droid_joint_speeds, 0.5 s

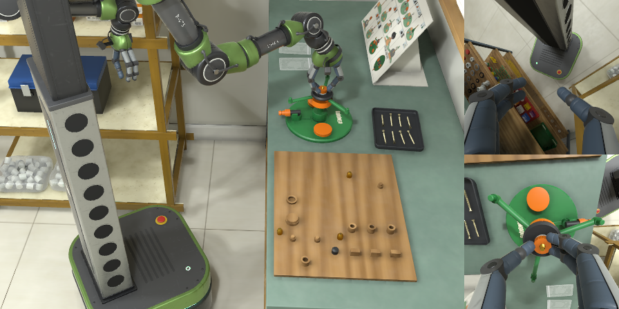R joints -7 18 77 -24 -62 -141, 634 -198 989, 0 0 -100, -89 46 0, 18, tips 0 -19 145, 12 16 146, -12 17 146. L joints -6 -48 128 -15 -95 -74, 117 189 961, -9 -39 -92, -24 90 -36, 49, tips 0 34 146, 12 -32 146, -12 -33 147. Torso joints 825. Base. Camera -291 -1390 2118, 33 64 -69, 89 -46 -1

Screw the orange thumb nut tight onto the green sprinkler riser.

[-0.08, 0.38, -0.58, -0.41, -0.99, 1.74, 0.97, 0.000, -0.004, 0.001, 0.000, 0.002, 0.001, 0.000, 0.000, 0.001, -0.01, 0.00, 0.00, 0.00, 0.00, 0.00, 0.61, 0.000, 0.000, 0.000, 0.000, 0.000, 0.000, 0.000, 0.000, 0.000, 0.000, 0.000, 0.000, 0.000]
